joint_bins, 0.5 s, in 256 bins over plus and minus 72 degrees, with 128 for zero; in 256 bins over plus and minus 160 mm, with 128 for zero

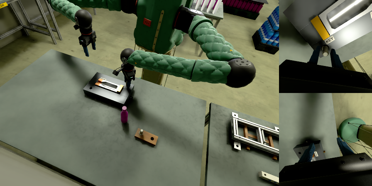R joints 85 64 -78 136 -87 96 -27, 540 -255 169, 0 1 -100, -99 -15 0, 71. L joints 99 37 -107 127 88 -77 53, 571 49 74, 1 0 -100, -60 -80 0, 33. Torso joints 641. Base. Camera 1098 354 763, -57 -23 -79, -48 87 9

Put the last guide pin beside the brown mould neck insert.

128 128 128 128 128 128 128 164 132 130 132 128 135 124 125 76 128 128 128 128
